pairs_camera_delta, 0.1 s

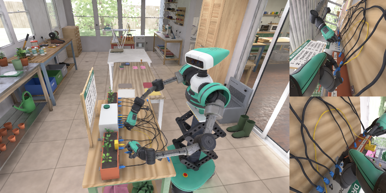R -142 223 1212, -66 50 56, 13 81 -57, 2, tips 17 34 107, 19 57 109, 7 45 63, -10 43 56, -22 42 51. L -101 348 988, -65 58 49, 14 72 -68, 2, tips 17 -34 106, 18 -58 108, 6 -45 63, -10 -43 55, -22 -41 51. Base. Camera 864, 3 -87 -49

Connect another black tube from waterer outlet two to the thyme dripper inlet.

R: position x=-19 y=+7 z=-1 rotation rx=-0.6 ry=-0.3 rz=+0.1 grip=-2 thumb thumb_x=+2 thumb_y=+15 thumb_z=-9 index index_x=+2 index_y=-15 index_z=-10 middle middle_x=+0 middle_y=-1 middle_z=+1 ring ring_x=+0 ring_y=+0 ring_z=+0 little little_x=+1 little_y=-1 little_z=+1 | L: position x=-18 y=+6 z=+1 rotation rx=-0.4 ry=-0.1 rz=+0.2 grip=-2 thumb thumb_x=+2 thumb_y=-14 thumb_z=-7 index index_x=+3 index_y=+13 index_z=-8 middle middle_x=+0 middle_y=+1 middle_z=+1 ring ring_x=+0 ring_y=+0 ring_z=+0 little little_x=+1 little_y=+1 little_z=+1 | base forward=+0 left=+0 turn_left=+0.0
